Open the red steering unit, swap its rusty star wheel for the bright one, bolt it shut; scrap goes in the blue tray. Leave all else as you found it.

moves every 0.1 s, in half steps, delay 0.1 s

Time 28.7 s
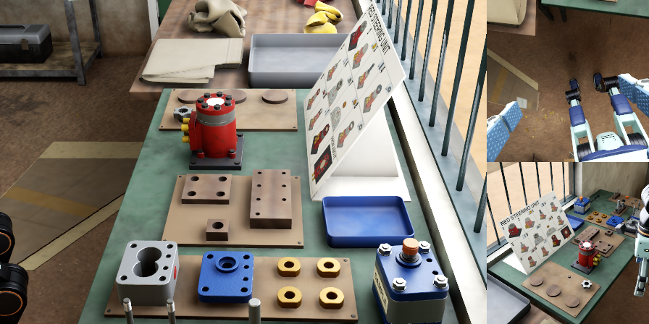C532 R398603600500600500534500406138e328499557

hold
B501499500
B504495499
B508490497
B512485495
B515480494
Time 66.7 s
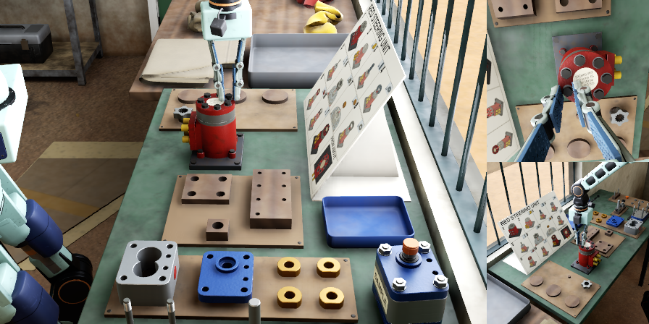C532 R489640542500600500402500482014e420515530

R501500501500404500500
R501498501500412500505
R501500501500484500500
R500500500500558500500
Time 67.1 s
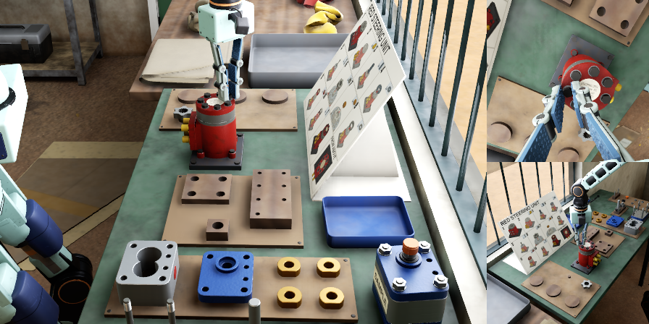C532 R490640542500600500417500444019e422515527

R497500500501596501500
R500500500500590500490
R501500499500516500500
R500500500500440500500
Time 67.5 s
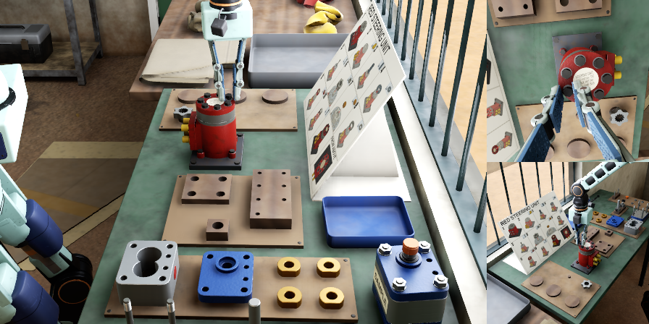C532 R489640542500600500402500482013e421516530

R501500501501404499494
R503500500501412499507
R503500500500484500500
R500500500500558500500
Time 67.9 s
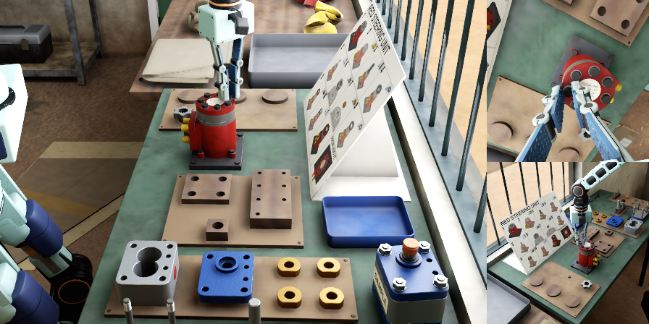C532 R490640542500600500421500439020e422515527

R497500500500594500500
R497500500500588500489
R500500500500518500500
R500500500500440500500
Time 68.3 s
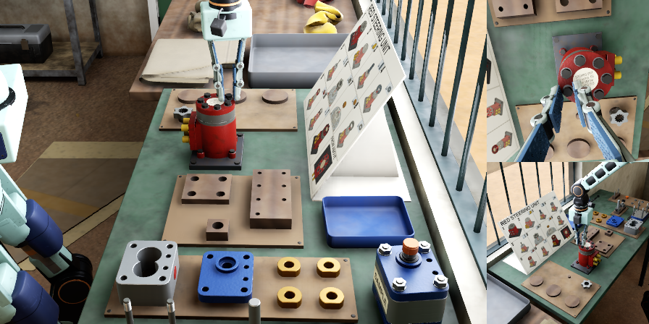C532 R489640542500600500402500483014e420515530

R501498501500402500500
R501498501500412500505
R501498501500482500500
R501498501500560500500
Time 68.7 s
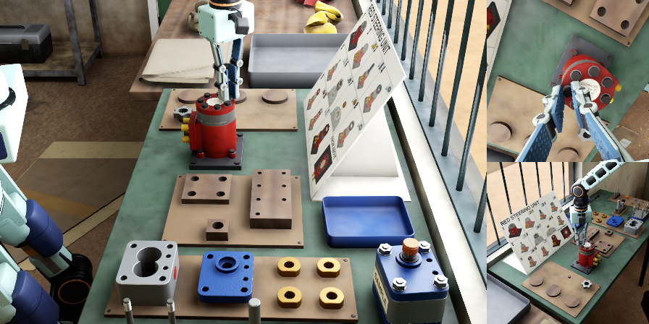C532 R490640542500600500416500445019e422515527

R497500500501596501500
R499502499500588500490
R500502497500518500500
R500500500500440500500
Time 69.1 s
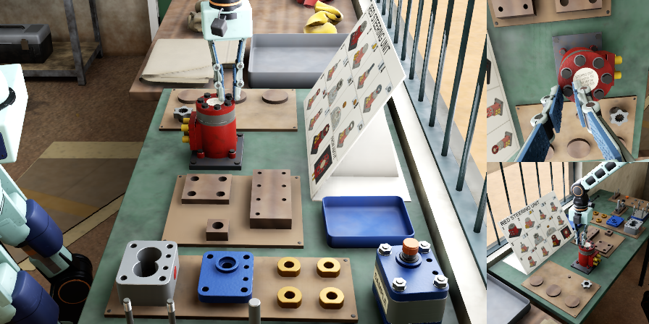C532 R489640542500600500402500482013e420516530

R501500499500404500500
R503498500501412499507
R503500500500482500500
R500500500500560500500
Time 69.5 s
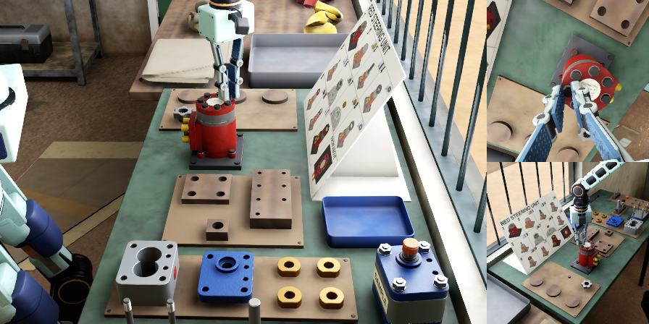C532 R490640542500600500421500439020e422515527

R499502501500596500500
R499500501500590500489
R500500500500516500500
R500500500500438500500
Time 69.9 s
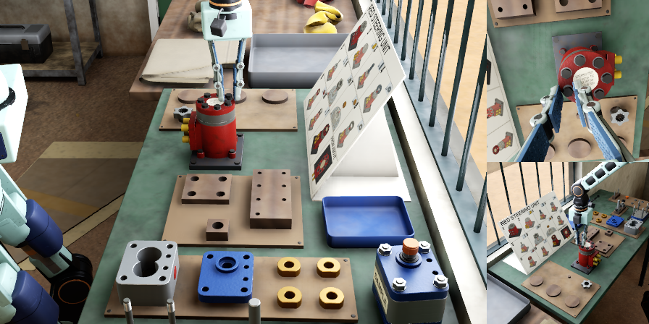C532 R489640542500600500403500475014e420515530

R501498499500402500500
R501498499500412500505
R503498500500482500500
R501498501500558500500
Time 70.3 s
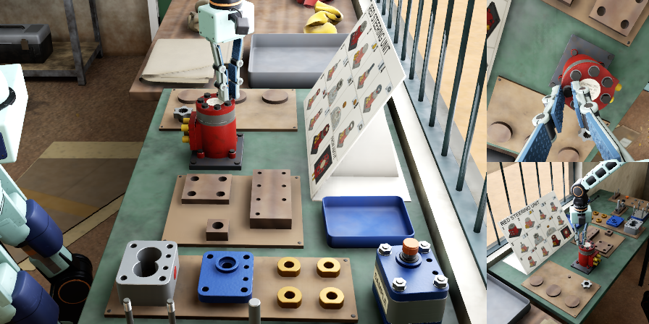C532 R490640542500600500421500439019e422515527

R499502501500596500500
R497502500500590500489
R499500499500516500500
R500500500500440500500
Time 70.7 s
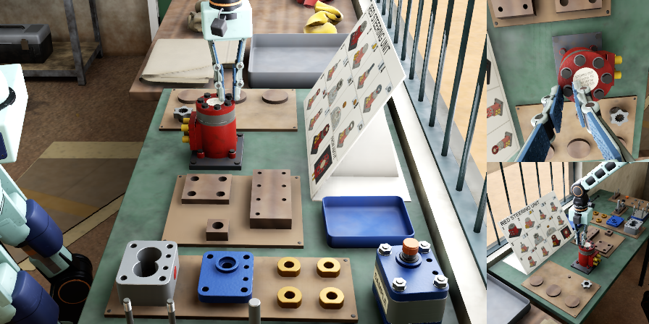C532 R489640542500600500402500482013e420515530

R501500501500404500500
R501500501501412499507
R501500501501484499500
R500500500500560500500
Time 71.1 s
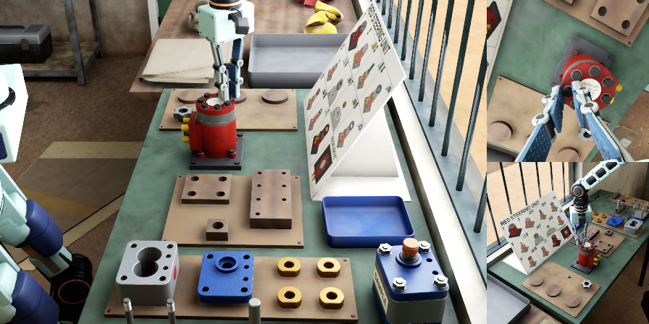C532 R489640542501600500420501440019e421515527

R497500500500594503500
R500500500500588503489
R501500499500516500500
R500500500499438499500
